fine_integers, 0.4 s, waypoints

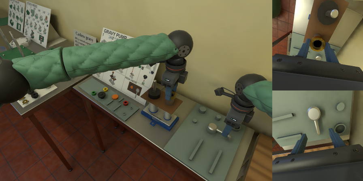R 742 -647 79, 0 0 -100, 86 -50 0, 65. L 798 -413 181, 0 0 -100, 91 -40 0, 42. Base. Camera 310 -368 637, 72 14 -68, 16 -99 -3
74159,-64706,7880,27219,15668,-39,6470,79833,-41331,18139,26309,17142,-44,4204,0,0,0

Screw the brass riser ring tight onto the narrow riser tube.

74174,-64710,7870,27220,15669,-42,6469,79846,-41359,15648,26310,17143,-53,3204,1,2,-2
